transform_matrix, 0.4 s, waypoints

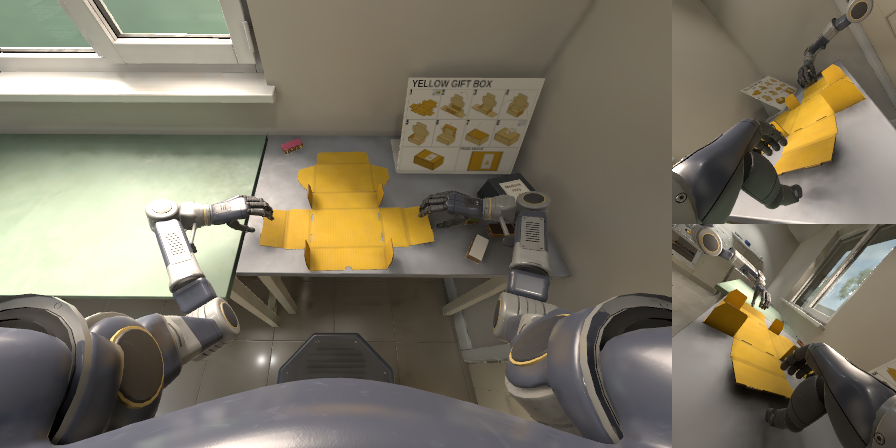R 495 -295 39, 16 47 -87, 27 82 50, 61, tips 15 9 124, 21 84 126, 4 84 125, -12 85 122, -27 86 110. L 482 228 40, 18 -46 -87, -32 81 -50, 61, tips 15 -8 124, 21 -85 126, 4 -85 125, -13 -83 122, -27 -87 109. Base. Head 0 58. Camera 103 -1 645, 53 0 -85, 0 -100 0
right matrix: -0.950 0.270 0.157 0.495 0.312 0.823 0.474 -0.295 -0.002 0.499 -0.866 0.039; gripper: 0.061; thumb: 0.015 0.009 0.124; index: 0.021 0.084 0.126; middle: 0.004 0.084 0.125; ring: -0.012 0.085 0.122; little: -0.027 0.086 0.110
left matrix: -0.930 -0.319 0.184 0.482 -0.368 0.806 -0.463 0.228 -0.001 -0.498 -0.867 0.040; gripper: 0.061; thumb: 0.015 -0.008 0.124; index: 0.021 -0.085 0.126; middle: 0.004 -0.085 0.125; ring: -0.013 -0.083 0.122; little: -0.027 -0.087 0.109
base: 0.000 0.000 0.000
head: -0.001 1.014

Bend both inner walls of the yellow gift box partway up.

right matrix: -0.950 0.264 0.165 0.493 0.311 0.804 0.506 -0.240 0.001 0.532 -0.847 0.036; gripper: 0.062; thumb: 0.015 0.008 0.124; index: 0.021 0.085 0.126; middle: 0.004 0.085 0.125; ring: -0.012 0.086 0.122; little: -0.027 0.089 0.109
left matrix: -0.930 -0.311 0.196 0.482 -0.368 0.788 -0.494 0.173 0.000 -0.532 -0.847 0.036; gripper: 0.062; index: 0.021 -0.086 0.125; middle: 0.004 -0.084 0.125; ring: -0.012 -0.086 0.122; little: -0.028 -0.088 0.109
